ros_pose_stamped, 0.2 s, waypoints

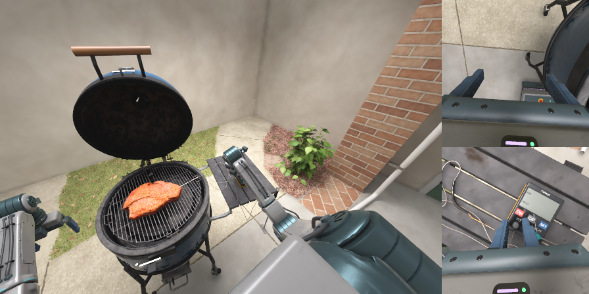R 554 -467 49, 14 -38 -91, -94 -34 0, 24. L 713 335 19, 0 0 -100, 0 -100 0, 110. Camera 128 -50 656, 67 -46 -58, -56 -83 0
right_pose: {position: {x: 0.5538, y: -0.4672, z: 0.0487}, orientation: {x: 0.802, y: -0.560, z: 0.171, w: 0.120}}
right_gripper: {position: 0.0235}
left_pose: {position: {x: 0.7134, y: 0.3355, z: 0.0188}, orientation: {x: -1.000, y: 0.000, z: 0.001, w: 0.001}}
left_gripper: {position: 0.1100}

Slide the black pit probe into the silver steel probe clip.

right_pose: {position: {x: 0.5532, y: -0.4678, z: 0.0516}, orientation: {x: 0.802, y: -0.560, z: 0.171, w: 0.120}}
left_pose: {position: {x: 0.7131, y: 0.3357, z: 0.0190}, orientation: {x: -1.000, y: 0.000, z: 0.001, w: 0.001}}
